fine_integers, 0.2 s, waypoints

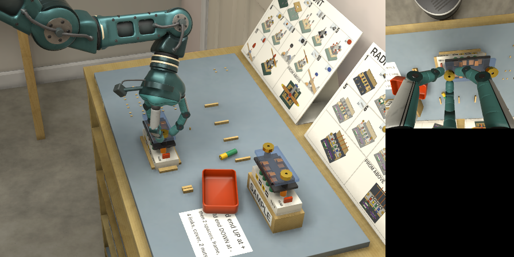R 506 -170 941, 0 0 -100, 88 48 0, 25, tips 0 -21 153, 18 10 153, -18 10 153. Base. Camera -174 -954 1737, 56 57 -61, 72 -69 2
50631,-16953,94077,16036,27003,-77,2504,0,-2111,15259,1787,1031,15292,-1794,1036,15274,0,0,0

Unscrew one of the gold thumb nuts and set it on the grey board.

50609,-16909,93964,13934,28182,-29,1804,0,-1897,15207,1401,805,15180,-1491,834,15175,2,0,4
